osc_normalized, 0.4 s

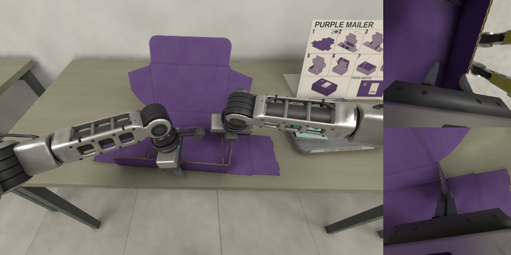R 479 -112 53, 38 -3 -92, -6 -100 0, 3. L 379 36 20, -2 -21 -98, -100 7 0, 38. Base. Head 0 50. Camera 116 0 515, 65 0 -76, 0 -100 0

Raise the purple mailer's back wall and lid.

[-0.067, -0.001, -0.161, 0.024, 0.325, -0.036, 0.93, -0.024, 0.002, 0.060, 0.082, -0.120, 0.003, -0.19, 0.000, 0.000, 0.000, 0.000, 0.000]
